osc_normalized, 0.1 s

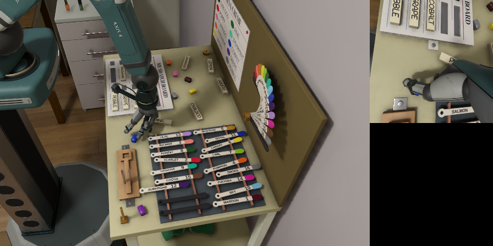R 392 -113 824, -35 -49 -80, 46 65 -60, 0, tips 64 39 115, 21 45 119, 5 40 64. Base. Camera 444 -781 1633, 9 66 -75, 99 -12 2

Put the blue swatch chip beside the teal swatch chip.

[0.000, 0.000, -0.019, 0.000, 0.000, 0.000, 1.00, 0.000, 0.000, 0.000, 0.000, 0.000, 0.000, 0.000, 0.000, 0.000, 0.000, 0.000, 0.000]
